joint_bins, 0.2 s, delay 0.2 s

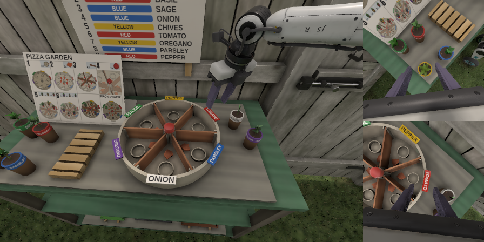R joints 113 35 -114 89 -76 70 27, 562 -173 183, 21 9 -97, 39 -92 0, 56. L joints 109 72 -116 47 -61 84 -77, 478 616 159, 23 -26 -94, -75 -66 0, 69. Torso joints 373. Base. Head -5 46. Camera 150 -7 523, 69 -6 -72, -9 -100 0

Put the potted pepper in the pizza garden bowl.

125 126 127 95 136 148 88 112 127 128 128 128 128 127 128 137 129 128 128 128 128 128
